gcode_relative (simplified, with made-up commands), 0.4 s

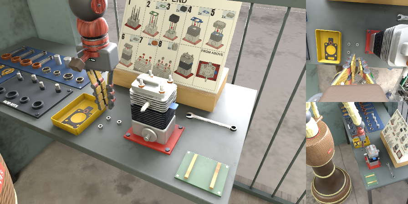R 436 214 129, 1 1 -100, 77 -63 0, 12. Camera 403 -329 542, 24 75 -62, 95 -31 -1

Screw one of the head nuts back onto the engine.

G91 G1 X5.2 Y-2.8 Z89.4 A-0.5 B0.2 C30.0 S7.5
